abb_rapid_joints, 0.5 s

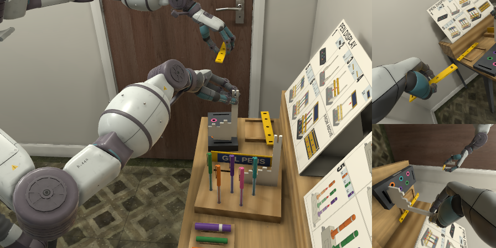R joints 78 32 -66 105 29 -43 -32, 815 53 195, 85 -3 -53, 4 100 1, 1, tips 22 46 153, 30 67 154, 6 67 155. L joints 87 71 -69 92 79 -43 4, 788 474 178, 12 -3 -99, -95 30 -12, 21, tips 26 -67 146, 30 -109 154, 6 -107 155. Torso joints 482. Base. Camera 724 -938 769, -5 83 -56, 100 2 -6
T_ROB_R: MoveAbsJ [78.3,32.0,-65.6,105.2,29.5,-43.1,-32.3], vmax, fine, tool0;
T_ROB_R: g_MoveTo 0.8;
T_ROB_R: Set_thumb [21.6,45.9,153.1];
T_ROB_R: Set_index [29.7,67.5,154.4];
T_ROB_R: Set_middle [6.2,66.7,155.1];
T_ROB_L: MoveAbsJ [86.6,71.0,-69.1,92.3,78.8,-42.5,3.8], vmax, fine, tool0;
T_ROB_L: g_MoveTo 21.4;
T_ROB_L: Set_thumb [26.1,-66.6,146.1];
T_ROB_L: Set_index [29.6,-109.5,154.3];
T_ROB_L: Set_middle [5.9,-107.5,154.8];
Set_torso [482.0];
Set_base [0.0,0.0,0.0];

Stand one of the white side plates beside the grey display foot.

T_ROB_R: MoveAbsJ [79.6,33.0,-67.5,104.8,32.4,-40.4,-36.0], vmax, fine, tool0;
T_ROB_R: g_MoveTo 0.0;
T_ROB_R: Set_thumb [22.3,58.9,148.6];
T_ROB_R: Set_index [29.8,59.3,151.5];
T_ROB_R: Set_middle [6.1,61.6,152.7];
T_ROB_L: g_MoveTo 6.7;
T_ROB_L: Set_thumb [25.3,-78.2,139.9];
T_ROB_L: Set_index [29.7,-102.1,154.4];
T_ROB_L: Set_middle [6.5,-100.1,153.7];
